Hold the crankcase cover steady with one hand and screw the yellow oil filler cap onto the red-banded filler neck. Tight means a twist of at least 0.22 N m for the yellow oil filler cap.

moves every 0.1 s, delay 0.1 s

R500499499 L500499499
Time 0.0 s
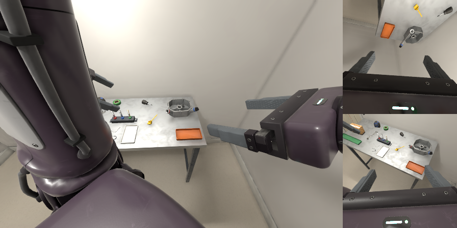C544 R530544294457559568583495556110e615535209 L450561335551576541459479589110e477483275

R500501499 L499501499
R499505498e500506500 L499505499e501505501
R499510498e500511500 L500510498e501511500
R500514499e500516500 L500514498e501517499
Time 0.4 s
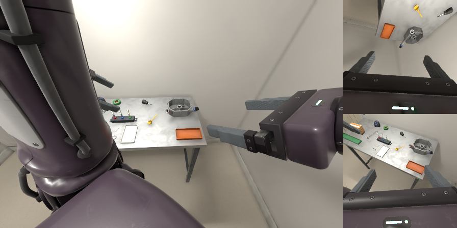C544 R530545294457559568583496556110e615534209 L450561335551576541459479589110e477482275

R500518499e500520500 L499518499e501520500
R500523499e501523500 L499523499e500521502
R499525499e501524500 L500526499e500520504
R499523499e501522500 L500523499e501520503
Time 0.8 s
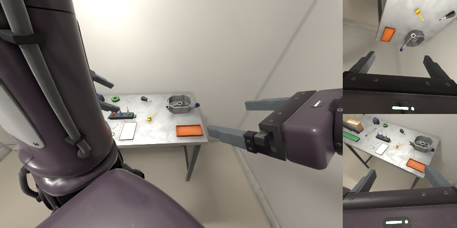C544 R530546294457559568583496556110e615534209 L450562335551576541459479589110e477482276

R500520499e500521499 L499519499e501520501
R500519498e500520499 L499518499e501520500
R499518498e500520500 L500518498e501520499
R499519499e500520501 L500519498e501520500
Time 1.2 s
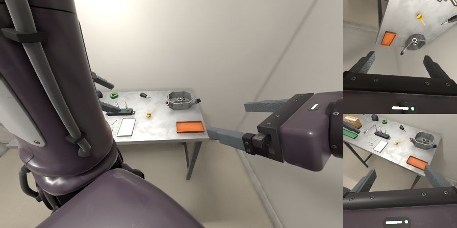C544 R530546294457559568583496556110e615535209 L450563335551576541459479589110e477482276

R500518499e500520500 L500518499e501520500
R500519499e500520500 L500519499e501520501
R500518499e500520500 L500519499e501520500
R499519499e500521500 L499520499e500520501
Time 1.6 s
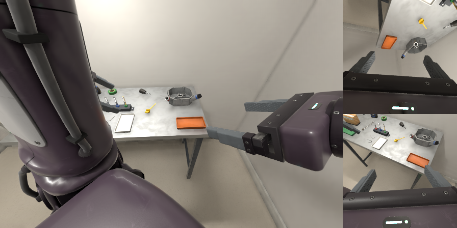C544 R530546294457559568583496556110e615535209 L450563335551576541459479589110e478482276

R499520499e500521500 L499520499e500520501
R499521499e500521500 L499520499e501520501
R500520498e500521500 L500519499e501520500
R500518498e500520500 L500518499e501520500
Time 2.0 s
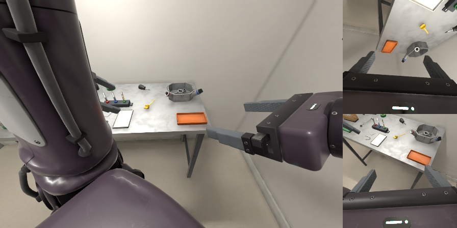C544 R530546295457559568583495556110e615535209 L450563335551576541459479589110e477482276

R500517499e500519500 L500517499e501520499
R499519499e500520500 L499519499e501520500
R499520499e500521500 L499520499e501520501
R500519499e500521500 L500519499e501520500
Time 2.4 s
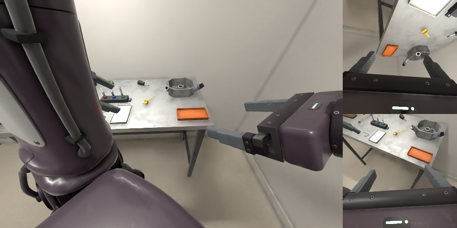C544 R530546294457559568583496556110e615535209 L450563335551576541459479589110e477482276

R500517499e500519500 L500517499e501520499
R500514499e499517500 L500514498e501520496
R499509499e499512500 L499509498e501515497
Re500506500 L499503499e501506499
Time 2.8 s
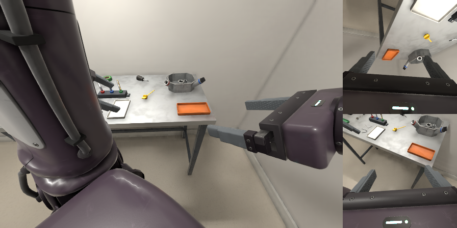C544 R530545294457559568583496556110e615534209 L450561335551576541459479589110e478482275

hold
R500501499
hold
hold
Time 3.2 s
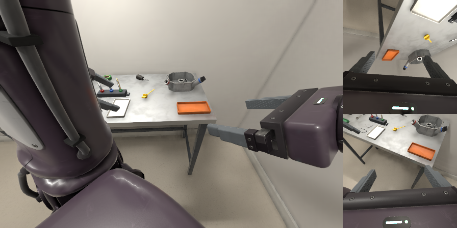C544 R530544295457559568583495556110e615535210 L450561335551576541459479589110e478483275

R500501503500501501500 L500501501502502501500
R501503508500502502495 L500502503505504503494
R501504511500503502500 L501504505507507505500
R501504512501503502491 L502505507509509507489
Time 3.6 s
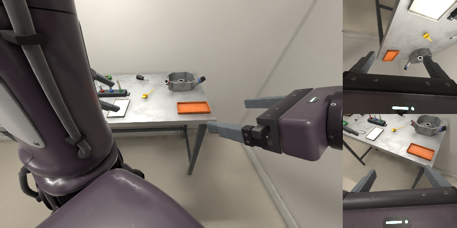C544 R531545297457558569584497554110e615535210 L450562336551575542464474590110e478483276

R502505515501503503500 L501505508511510508500
R503506519501504504495 L501505509511511508495
R503507522500505504500 L502505509511511508500
R503507524500505504496 L501504509511511508495
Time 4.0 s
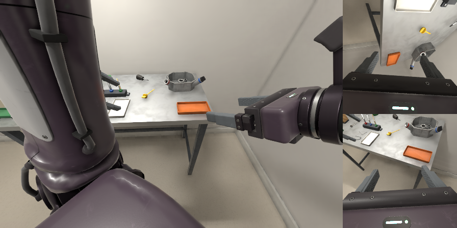C544 R532548305459556572587501549096e615538214 L451564340549574546483456588094e479484279

R503507524501505505500 L501504509511511509500
R503507524501506505495 L501504509511511509495e501500500
R504507524501506505500 L502504509511511509500e499500498
R504506524501505505495 L501504508511510509495
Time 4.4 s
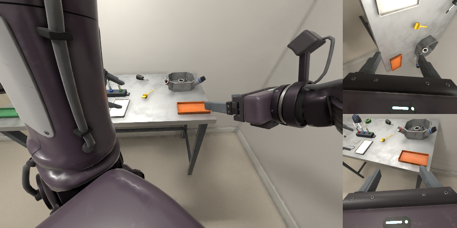C544 R533551316461553575590507542087e614540220 L452566345547573550505441581084e480484281

R504506525501505505500 L501505509511510510500
R504507525501505505495 L502504509511510510495
R504507524501505505500 L502504509511510510500
R504506524501505505495 L501504509510510510495
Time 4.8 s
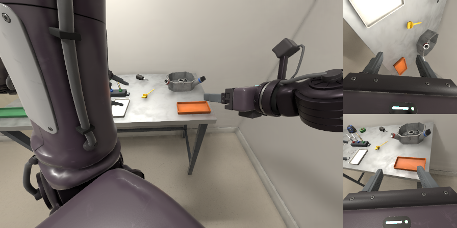C544 R535554327462549578592513536077e612544225 L453568349545571554524432569074e481485284

R504505524502505505500 L501504509510510510500
R504507524501505505495 L501504509510510510495
R504507524501504505500 L502504508510510510500
R504507525501504505495 L501504508510510511495
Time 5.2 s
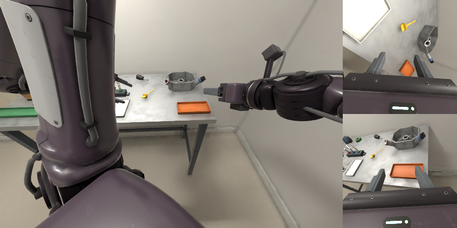C544 R537558340465545582594521528067e610548231 L454571354543569558547428551064e482486287

R504506524502505506500 L502504508510510511500
R504506524502505506495 L502504508510510511495e501501506
R504507524501505505500 L501504508510510511500e500501506
R503507524501505506496 L501504508510510511496
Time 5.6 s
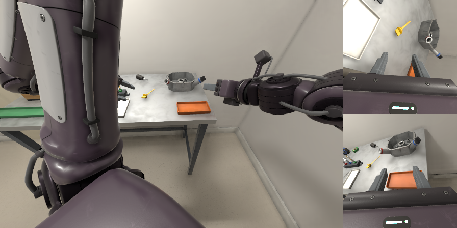C544 R538561351467541585593529522057e608552236 L454573358541567562566431530054e482487290

R503508524502504506500 L501505509510509511500
R504508523502504506497 L502505509510509512496
R504508523501505506500 L502505508509509512500
R504507523502505506500 L502505507509509512500
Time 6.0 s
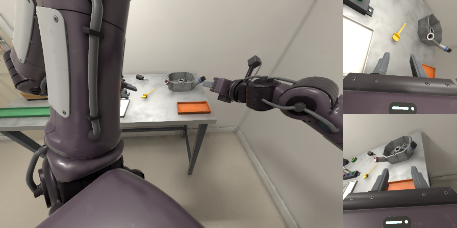C544 R540565362469537588591537516050e604557241 L455576363539565566581442510046e483488294

R503508523502505506500 L501505507509509512500
R502509523502505507500 L502505507509509512500
R502510522502504507500 L502506508509509512500
R503510521502504507497 L502506508509509512500
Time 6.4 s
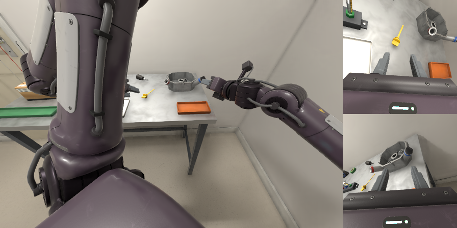C544 R541569374472532591588546511050e600561246 L456578366537563569590458491046e484490298

R502509519502504506497 L502506507509509513500
R501508517502504505500 L501507506509508513500e500504508
R501508514501503505497 L501507506509508513500
R501508512501503505500 L502507506508508512500
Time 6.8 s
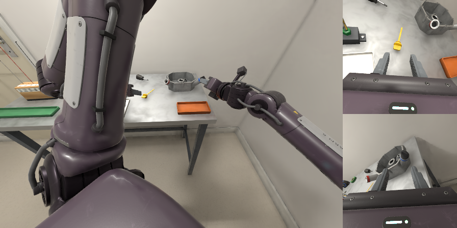C544 R542574382475528593584553507049e595566251 L457582370534560572594478474046e484492302

R501507510501503504500 L502507505507507511500e495501504
R501505507501502503500 L501506504506506509500e490496499
R500502505501501503500 L500503502504504507500e493498500
R500502504501501502500 L500501501503503504500
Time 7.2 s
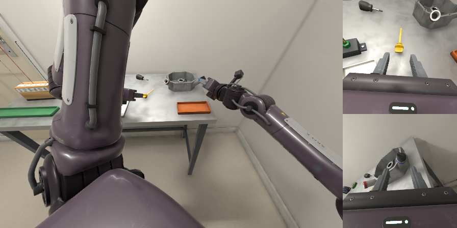C544 R542577387476525594581558505047e591569253 L457585373533558575593496462046e482492303

R500501502501501501500 L501500500502501502500
hold
L500499498500500500500
L500499498
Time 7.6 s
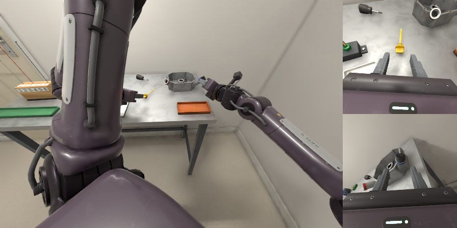C544 R542578388477524594580559505047e590570254 L457586373532557576592500461046e481492303

hold
hold
R500498498 L500498498
R500498497
L500498498
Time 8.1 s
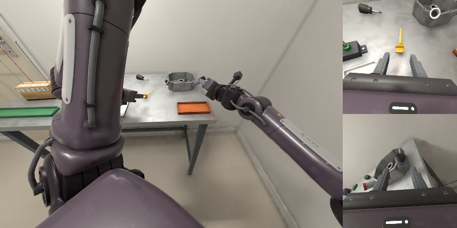C544 R542578388477524594581559505047e590570254 L457586373532557575592500461046e481492303

hold
hold
R498502506 L502504503
R495505515500500500497 L503508508500501500497
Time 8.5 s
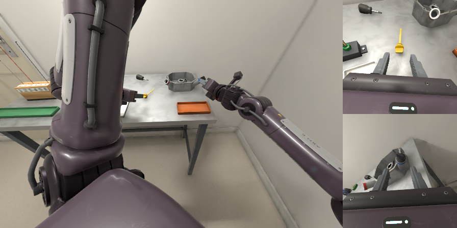C544 R542578388477524594580559504047e590570254 L458586373532557575592500461046e481492303

R493508521 L504511511
R493508522 L504512511
R495506518 L505510510
R496504514 L505509508500500500495
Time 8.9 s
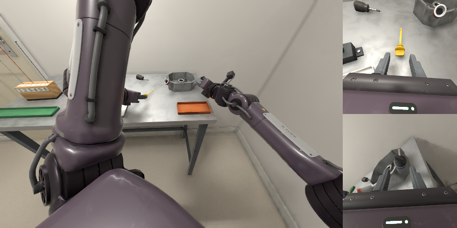C544 R539582398477524594580559505044e582569259 L459591378533558575592500460043e481494308

R497503512 L504507507
R497502511 L503507507
R497502511500500500497 L503506506
R497501509500500500497 L502504505
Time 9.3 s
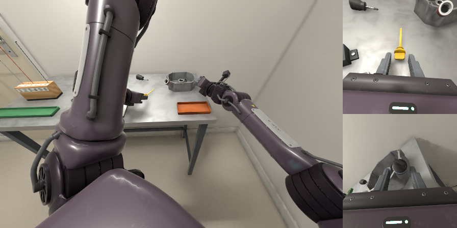C544 R538583404477524594580559505044e573568264 L461595383533558575592500460038e481497312

R499500504500500500497 L501502502
R500499499500500500497 L501500499501500500497
hold
R500499498501500500460
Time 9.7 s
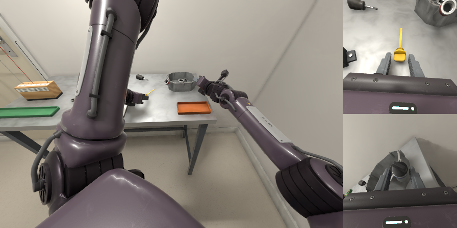C544 R537584406477525594580559505041e569566266 L462596384533557575592500460038e481498314

hold
L499499499500500500465
hold
hold
